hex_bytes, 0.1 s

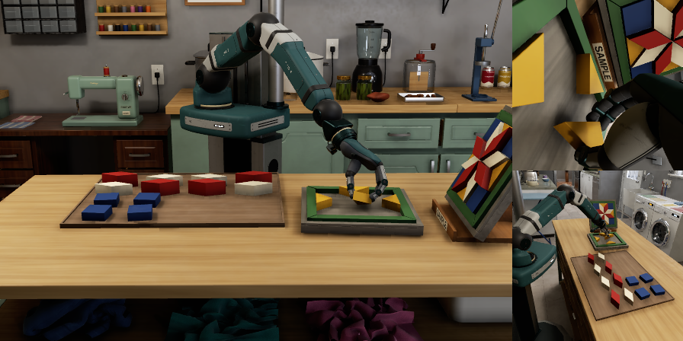R 258 447 1359, -18 79 -58, 95 0 -30, 31, tips 15 24 124, 24 70 125, 6 71 125. Base. Camera 506, 0 27 96, 100 1 0

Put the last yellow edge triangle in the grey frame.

8118058158028017F3D4B800800800800800800800800800800800800
